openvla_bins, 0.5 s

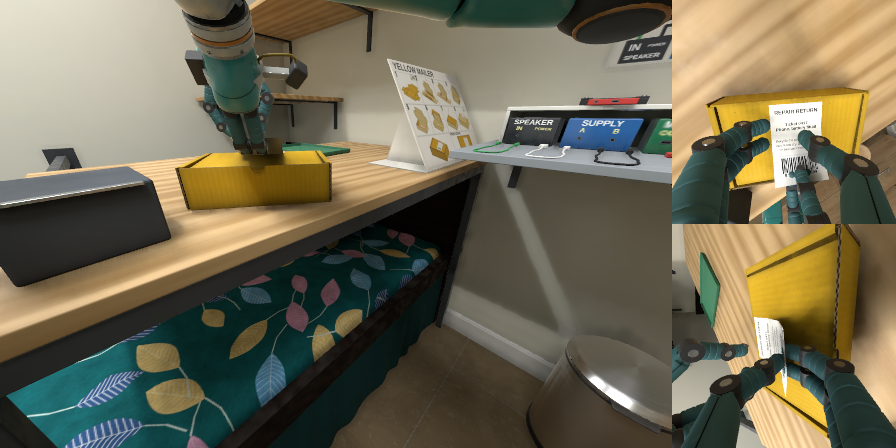R -130 -135 378, -11 36 93, 11 93 -35, 0, tips 0 -7 145, 12 6 146, -12 7 146. L -165 -177 433, 14 89 43, 99 -16 1, 30, tips 0 24 145, 12 -23 146, -12 -23 147. Base. Head 0 25. Camera 978, 0 -91 -42

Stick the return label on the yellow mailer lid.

127 129 126 128 126 127 0 128 128 128 128 128 128 128 128 128 146 144 136 126 96 138 61 128 128 128 128 128 128 128 128 128 128 128 128 128 128
